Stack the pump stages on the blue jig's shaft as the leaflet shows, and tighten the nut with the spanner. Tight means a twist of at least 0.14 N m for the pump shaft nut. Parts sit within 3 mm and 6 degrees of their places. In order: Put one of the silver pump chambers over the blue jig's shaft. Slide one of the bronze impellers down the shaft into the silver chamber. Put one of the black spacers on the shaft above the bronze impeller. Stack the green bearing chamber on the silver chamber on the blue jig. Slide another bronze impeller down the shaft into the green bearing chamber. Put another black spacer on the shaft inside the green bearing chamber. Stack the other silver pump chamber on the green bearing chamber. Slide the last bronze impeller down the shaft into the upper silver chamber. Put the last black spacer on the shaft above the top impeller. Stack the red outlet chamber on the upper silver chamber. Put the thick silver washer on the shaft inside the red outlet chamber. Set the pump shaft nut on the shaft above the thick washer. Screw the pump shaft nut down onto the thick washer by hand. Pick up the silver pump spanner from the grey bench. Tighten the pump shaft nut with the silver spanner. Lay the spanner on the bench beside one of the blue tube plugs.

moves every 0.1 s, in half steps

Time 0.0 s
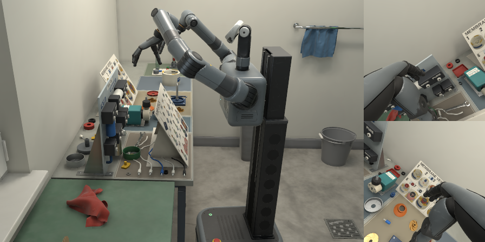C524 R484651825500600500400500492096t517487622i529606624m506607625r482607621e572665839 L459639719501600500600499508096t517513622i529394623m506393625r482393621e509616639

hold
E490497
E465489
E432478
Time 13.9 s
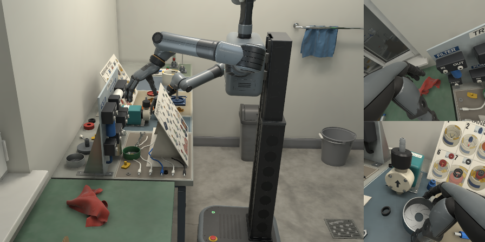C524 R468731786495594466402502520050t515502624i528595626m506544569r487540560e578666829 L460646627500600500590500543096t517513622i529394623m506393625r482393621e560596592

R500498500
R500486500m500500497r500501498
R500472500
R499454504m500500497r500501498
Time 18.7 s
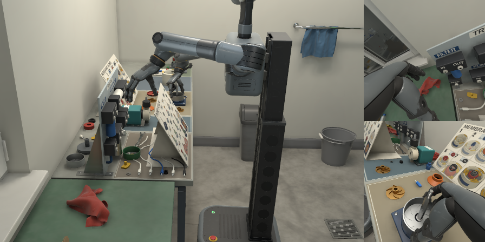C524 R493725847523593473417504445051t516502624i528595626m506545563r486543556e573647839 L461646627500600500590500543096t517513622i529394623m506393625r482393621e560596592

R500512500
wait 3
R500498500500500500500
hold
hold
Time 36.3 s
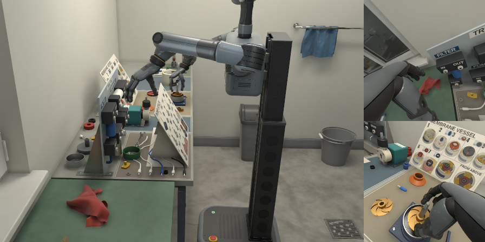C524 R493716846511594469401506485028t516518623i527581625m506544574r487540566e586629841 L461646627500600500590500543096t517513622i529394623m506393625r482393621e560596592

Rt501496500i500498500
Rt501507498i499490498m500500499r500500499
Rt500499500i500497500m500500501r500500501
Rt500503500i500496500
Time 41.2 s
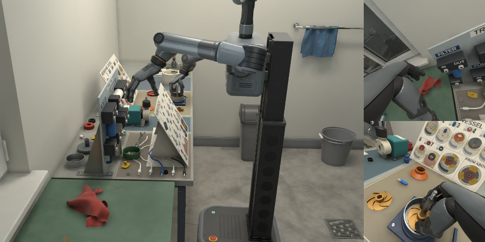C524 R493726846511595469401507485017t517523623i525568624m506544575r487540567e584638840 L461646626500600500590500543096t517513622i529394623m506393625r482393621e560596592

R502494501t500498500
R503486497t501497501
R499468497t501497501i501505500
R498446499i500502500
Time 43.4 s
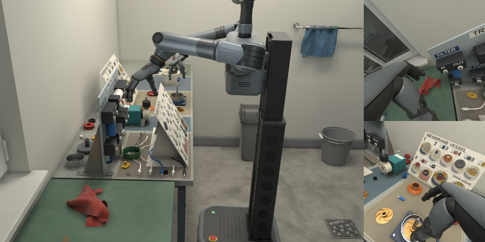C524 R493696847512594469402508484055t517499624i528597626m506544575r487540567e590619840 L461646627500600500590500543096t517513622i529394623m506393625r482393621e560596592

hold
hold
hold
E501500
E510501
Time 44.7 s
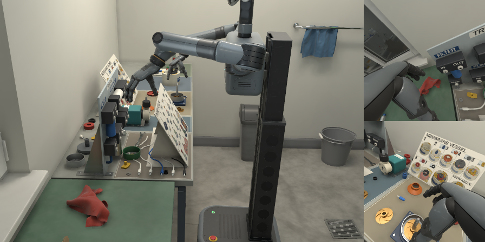C524 R493696847512594469402508484071t517487622i529605624m506544575r487540567e590619840 L461646627500600500590500543096t517513622i529394623m506393625r482393621e560596592

E675511
E678511
E677511
E671511
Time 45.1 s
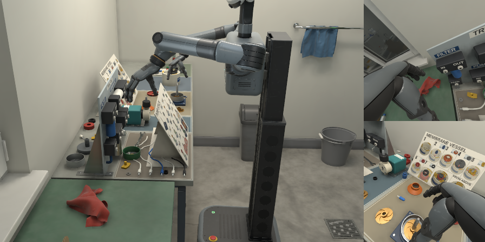C524 R493696847512594469402508484071t517487622i529605624m506544575r487540567e590619840 L461646627500600500590500543096t517513622i529394623m506393625r482393621e560596592

E660510
E646509
E628508
E607507
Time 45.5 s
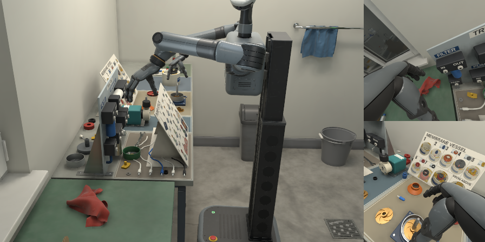C524 R493696847512594469402508484071t517487622i529605624m506544575r487540567e590619840 L461646627500600500590500543096t517513622i529394623m506393625r482393621e560596592

E582505
E556503
hold
hold
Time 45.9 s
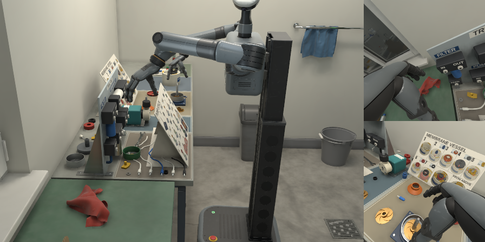C524 R493696847512594469402508484071t517487622i529605624m506544575r487540567e590619840 L461646627500600500590500543096t517513622i529394623m506393625r482393621e560596592

hold
hold
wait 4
Lm500510501r500504501
Lm500534493r502523500
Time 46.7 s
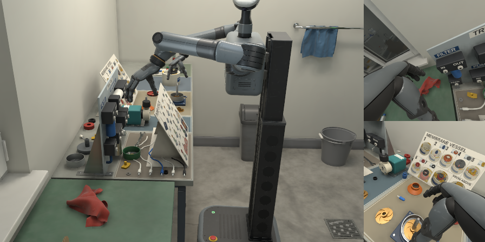C524 R493696847512594469402508484071t517487622i529605624m506544575r487540567e590619840 L461646627500600500590500543096t517513622i529394623m506399625r482395622e560596592

Li500501500m500555472r505557482
Lm500550457r505560457
Lm500529462r503541450
hold
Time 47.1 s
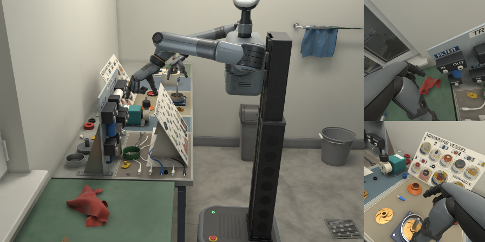C524 R493696847512594469402508484071t517487622i529605624m506544575r487540567e590619840 L461646627500600500590500543072t517513622i529395624m506454586r487459584e560596592

Lm500503492
Lm500500494r500500494
Lr500499496
L500502513504502501500
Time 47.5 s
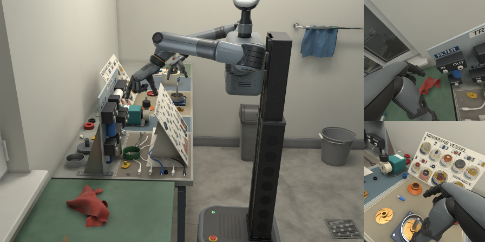C524 R493696847512594469402508484071t517487622i529605624m506544575r487540567e590619840 L461646627500600500590500543071t517513622i529395624m506456575r487460568e560596592

L499504538515504500500
L499504567527506500500
L502502598540506501500
L507498625554508498500
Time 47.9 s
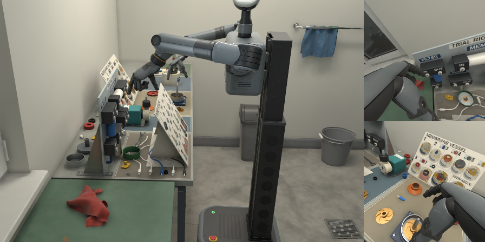C524 R493696846512594469402508484071t517487622i529605624m506544575r487540567e590619840 L461647642500598519592492539071t517513622i529395624m506456575r487460567e558596591

L510486645567506494500
L516470656577502491500
L521454659585496485500
L522436650591490477500
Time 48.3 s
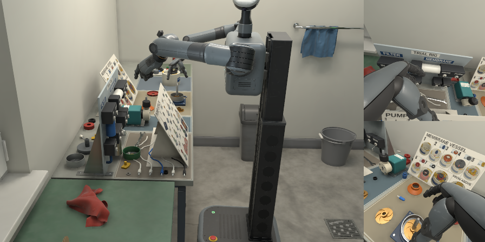C524 R493696847512594469402508484071t517487622i529605624m506544575r487540567e590619840 L464640677506573568591467527071t517513622i529395624m506456575r487460567e551596592

L517418633596484471500e472516498
Re498494501 L506408609596478465500e473522500
L493410580592474458500e472524498
L480414552587470455500e477522499
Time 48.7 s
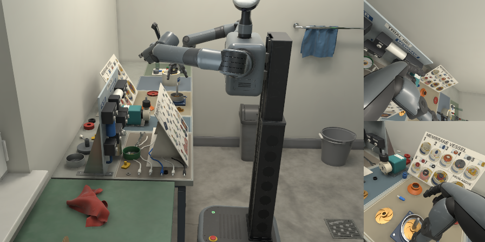C524 R493696847512594469402508485071t517487622i529605624m506544575r487540567e589619840 L464616703501504600572430502071t517513622i529395624m506456575r487460567e544600592

L468428526578470454500e480524498
L464444511568472454500
L462462499556474458500
L466476491543478464500
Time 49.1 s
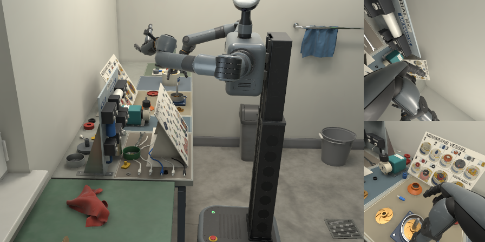C524 R493696847512594469402508484071t517487622i529605624m506544575r487540567e589619840 L456604704475462589548415478071t517513622i529395624m506456575r487460567e541605591

L474488491531482472500
L484494494518488484500
L493498498508496493500
hold
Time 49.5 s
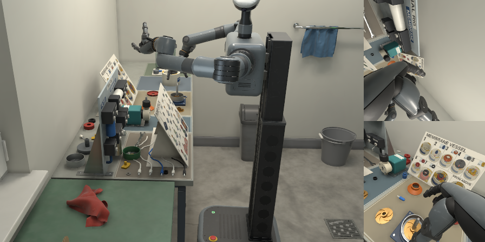C524 R493696847512594469402508484071t517487622i529605624m506544575r487540567e589619840 L452603703464455582540413471071t517513622i529395624m506456575r487460567e539607591

hold
hold
L499498498502498499500
L493498496508494491500
L483498493520490482500
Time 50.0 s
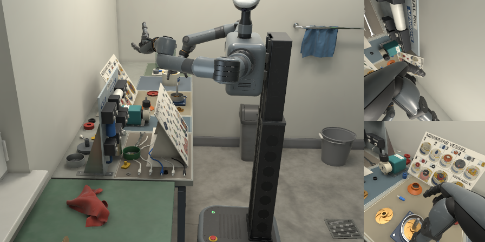C524 R493696847512594469402508484071t517487622i529605624m506544575r487540567e589619840 L452603703463455581539413470071t517513622i529395624m506456575r487460567e539607591

L473498485533484469500
L463502474544478458500
L456508463555472446500
L449522449564466435500
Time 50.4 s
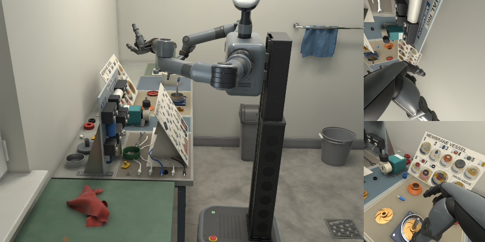C524 R493696847512594469402508484071t517487622i529605624m506544575r487540567e589619840 L443603696435448556519418446071t517513622i529395624m506456575r487460567e537614591

L447540435574460426500
L449560419582454419500
L457582406587448415500
L474602399590444412500e524576495
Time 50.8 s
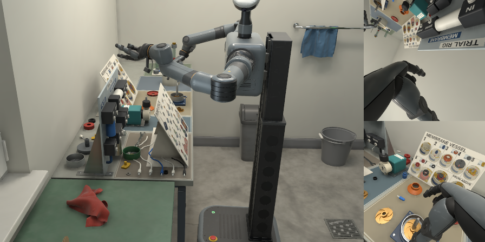C524 R493696847512594469402508484071t517487622i529605624m506544575r487540567e589619840 L431617677402482503505457410071t517513622i529395624m506456575r487460567e538625590

L494618395594440411500e529580500
L514628395592434412500e541572498
L534630398587432415500e547568503
L553626405582430419500
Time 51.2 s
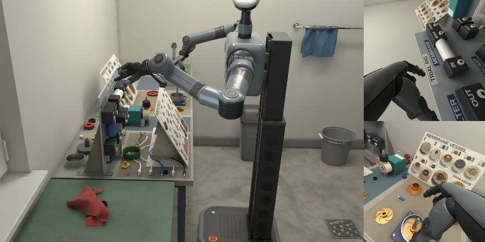C524 R493696847512594469402508484071t517487622i529605624m506544575r487540567e589619840 L434647653422555471542511410071t517513622i529395624m506456575r487460567e547641590

L566616413576430425500
L574600426565432432500
L576582440555440440500
L571564451543448449500
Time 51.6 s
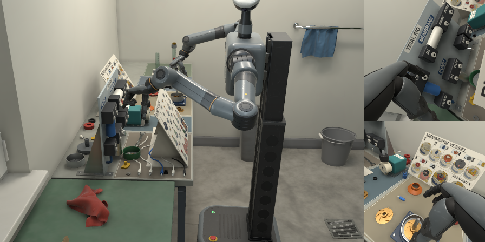C524 R493696846512594469402508484071t517487622i529605624m506544575r487540567e589619840 L452671637475596485586514451071t517513622i529395624m506456575r487460567e560651591

L560548463532458459500
L544532474520470471500
L525518486512484484500
L509506495505494494500
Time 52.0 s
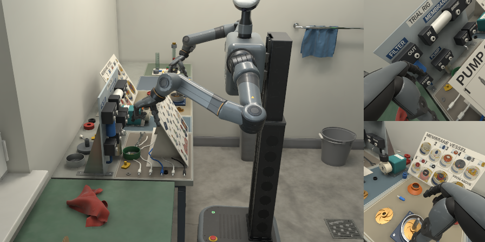C524 R493696846512594469402508484071t517487622i529605624m506544575r487540567e589619840 L463679632499600500597501474071t517513622i529395624m506456575r487460567e567655592

L502500499499498498500
hold
hold
L502512499500504500500t500498501i499506502
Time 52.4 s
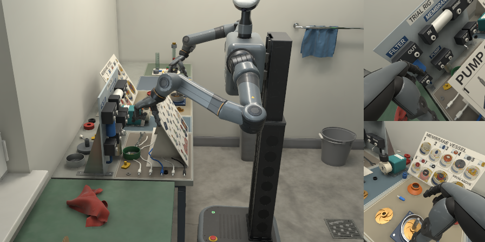C524 R493696847512594469402508484071t517487622i529605624m506544575r487540567e589619840 L464679632500600500597500475071t517513622i529395624m506456575r487460567e567655592

L508528498502510499500t500493502i499513502
L515552495508520498500t500489502i499516499
L520572492511530495500t500490501i499511497
L524584491514538492500t500489499i500509491
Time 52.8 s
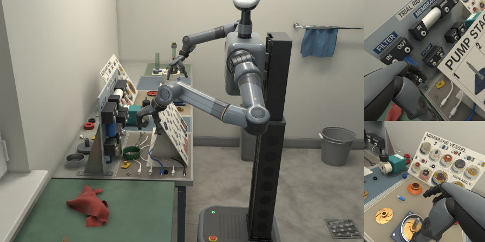C524 R493696847512594469402508484071t517487622i529605624m506544575r487540567e589619840 L467689631503600505592499461053t517503624i527412624m506456575r487460567e571657594

L524590491515546487500t500490493i499511485
L524590489516550485500t500489488i499511487
L522590491514550485500t500488485i499510492
L528594496512550484500t500489489
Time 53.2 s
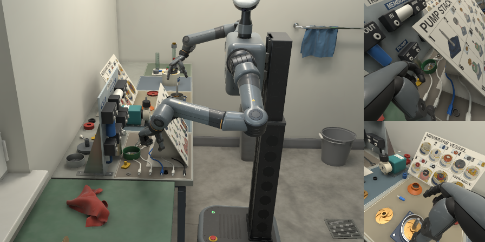C524 R493696846512594469402508484071t517487622i529605624m506544575r487540567e589619840 L473709630517598514572497431032t517489613i527425609m506456575r487460567e568659595

L534596500509548483500t500489494i500505500
L534588509507536488500t500499500
L532574515504522493500t500492498i499511497m500500498r500500497
L523552514501510496500t500498500i500501500m500501500r500500499
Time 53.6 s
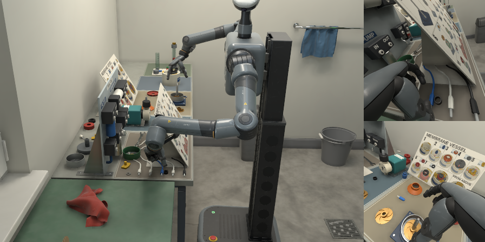C524 R493696846512594469402508484071t517487622i529605624m506544575r487540567e589619840 L480726631529595514552496414022t517481608i526430609m506456575r487460567e562664598

L510534505t500496499
L500516500m500500501r500500501
L498504501500500500500r500500501
hold
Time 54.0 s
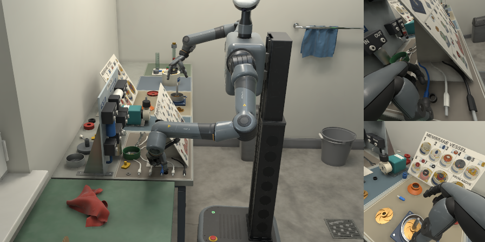C524 R493696847512594469402508484071t517487622i529605624m506544575r487540567e589619840 L482733632531594513549496413017t517476607i526430609m506456575r487460566e561666599

hold
Re504504499
Re512526498
Re518554497 Le498500501
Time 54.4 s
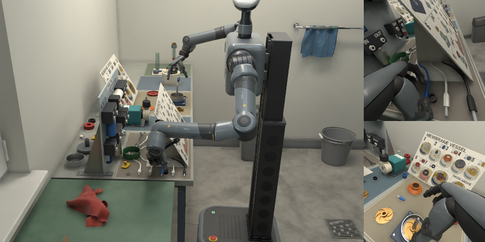C524 R493696847512594469402508485071t517487622i529605624m506544575r487540567e590621840 L482733632531594513549496413017t517476607i526430609m506456575r487460567e562666599

R499500498e521566494
Re514570492
Re509572489
Re507578483
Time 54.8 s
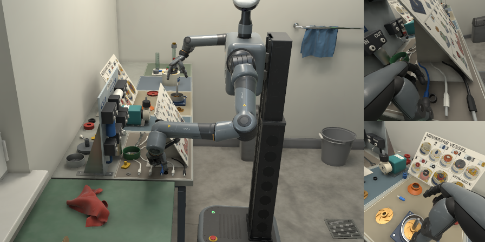C524 R493696847512594469402508484071t517487622i529605624m506544575r487540567e594636838 L482733632531594513549496413017t517476607i526430609m506456575r487460567e562666599

R499500498e503568482
Re501536489
R500502500
hold
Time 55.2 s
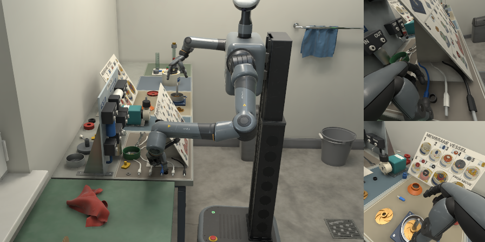C524 R493696846512594469401508485071t517487622i529605624m506544575r487540567e594645836 L482733632531594513549496413017t517476607i526430609m506456575r487460567e562666599

hold
hold
R502486499
R502468499
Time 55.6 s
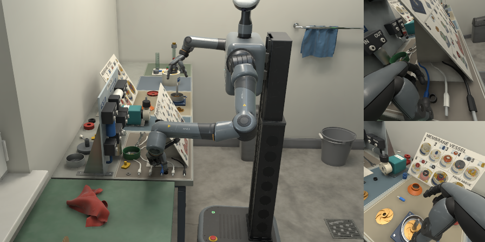C524 R493694846512594469402508485071t517487622i529605624m506544575r487540567e594645836 L482733632531594513549496413017t517476607i526430609m506456575r487460567e562666599

R500442500502500501500
R500416500504500501500
R499394498507500502500
R501384496507500502500e502466508
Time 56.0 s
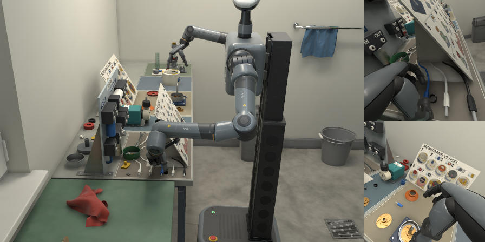C524 R493675846510596473401507485071t517487622i529605624m506544575r487540567e596641837 L482733632531594513549496413017t517476607i526430609m506456575r487460567e562666599

R503380491507498502500
R504380480509498503500
R511390459509500503500
R521404437509500503500
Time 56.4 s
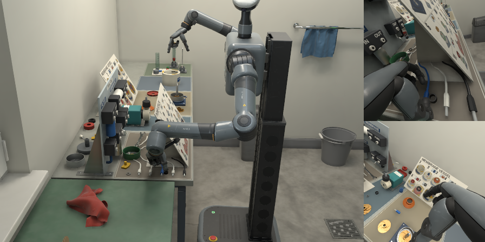C524 R495650840508598480401505485071t517487622i529605624m506544575r487540567e596636838 L482733632531594513549496413017t517476607i526430609m506456575r487460567e562666599

R530436414509498503500
R533468394511498503500e529514487
R517488384511500503500e522504491
R494498383509500503500e501488502
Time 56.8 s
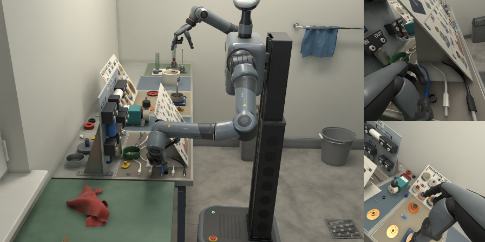C524 R500643817505599490401503486071t517487622i529605624m506544575r487540567e601637836 L482732632531594513549496413017t517476607i526430609m506456575r487460567e561666599

R457500392507498504500e468460518
R427504405507498504500e444428527
R411514420507498504500
R411528433507500504500
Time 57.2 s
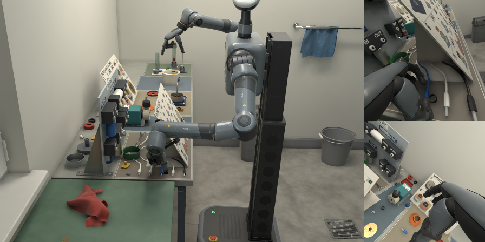C524 R485646798503600496401502484071t517487622i529605623m506544575r487540567e590623840 L482733632531594513549496413017t517476607i526430609m506456575r487460567e562666599

R429548450506500505500
R453564468506500505500
R477558486
R491540497
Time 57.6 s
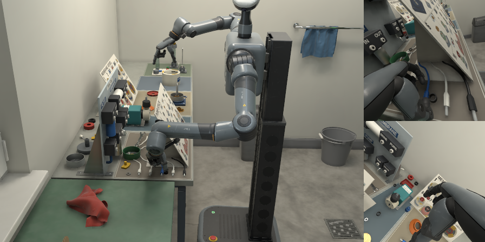C524 R476657791501600500401501485071t517487622i529605623m506544575r487540567e579610840 L482733632531594513549496413017t517476607i526430609m506456575r487460567e562666599

R499520502
R501506502501500502500
hold
hold
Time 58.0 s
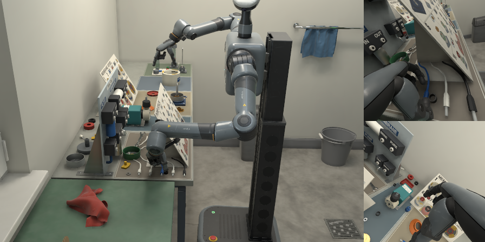C524 R476659791500600500401500485071t517487622i529605623m506544575r487540567e579610840 L482733632531594513549496413017t517476607i526430609m506456575r487460567e562666599

hold
L504502499
L508504500
L508506500
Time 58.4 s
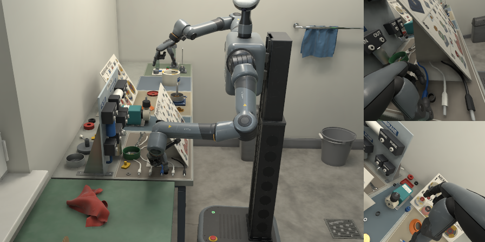C524 R476659791500600500401500485071t517487622i529605623m506544575r487540567e579610840 L483733632531594513549496413017t517476607i526430609m506456575r487460567e562666599

L508506500
L510506499
L510506499
L508506498
